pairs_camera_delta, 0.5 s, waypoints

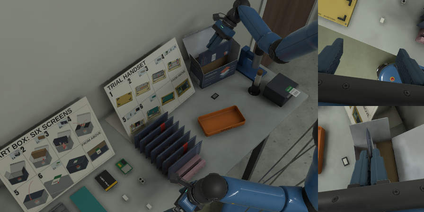R 240 -274 1707, -55 73 41, -51 -68 52, 8. L 55 322 1217, -45 41 79, 56 -56 61, 94. Base. Camera 1390, 0 -61 -79

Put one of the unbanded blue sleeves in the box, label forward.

R: position x=+3 y=+38 z=+54 rotation rx=-1.1 ry=-1.3 rz=+0.9 grip=-2 | L: position x=-1 y=+0 z=+0 | base forward=+0 left=+0 turn_left=+0.0
